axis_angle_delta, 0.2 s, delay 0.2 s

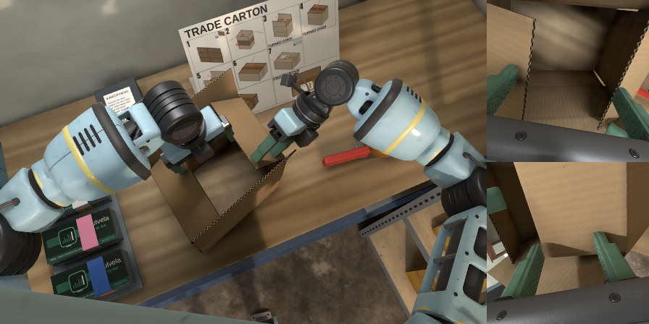R 447 -194 251, -19 64 -74, 24 -70 -67, 58. L 474 -69 277, 4 -14 -99, 30 -94 14, 110. Base. Camera 189 -76 967, 33 -9 -94, -27 -96 -1

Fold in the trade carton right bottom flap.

right position: 0.0 -0.1 -1.3; rotation: 0.54 -0.11 0.83 1.2; gripper: 6.0
left position: 0.9 -2.4 -5.2; rotation: 0.97 0.26 0.05 7.4
base: 0.0 0.0 0.0
